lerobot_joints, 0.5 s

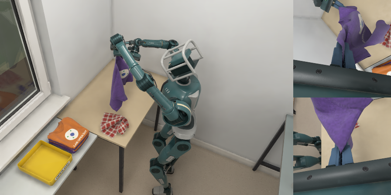R joints 84 82 -73 107 -50 72 -54, 424 -280 343, 17 71 -68, 97 -23 0, 3. L joints 138 1 -108 45 -23 86 56, 469 -87 613, 5 -57 -82, -11 82 -57, 3. Torso joints 450. Base. Camera 191 1342 1649, 3 -71 -70, -99 -12 7
{"right_j1.pos": 84.3, "right_j2.pos": 82.1, "right_j3.pos": -72.8, "right_j4.pos": 106.6, "right_j5.pos": -50.0, "right_j6.pos": 71.7, "right_j7.pos": -54.3, "right_grip.pos": 3, "left_j1.pos": 138.3, "left_j2.pos": 0.9, "left_j3.pos": -107.8, "left_j4.pos": 44.7, "left_j5.pos": -22.6, "left_j6.pos": 85.6, "left_j7.pos": 56.5, "left_grip.pos": 3, "t1.pos": 450.3, "forward.pos": 0.0, "left.pos": 0.0, "turn_left.pos": 0.0}

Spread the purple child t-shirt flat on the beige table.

{"right_j1.pos": 89.7, "right_j2.pos": 86.2, "right_j3.pos": -68.3, "right_j4.pos": 110.3, "right_j5.pos": -60.0, "right_j6.pos": 77.6, "right_j7.pos": -45.5, "right_grip.pos": 6, "left_j1.pos": 138.0, "left_j2.pos": 2.8, "left_j3.pos": -110.8, "left_j4.pos": 47.5, "left_j5.pos": -20.9, "left_j6.pos": 81.8, "left_j7.pos": 72.0, "left_grip.pos": 5, "t1.pos": 450.3, "forward.pos": 0.0, "left.pos": 0.3, "turn_left.pos": 0.0}
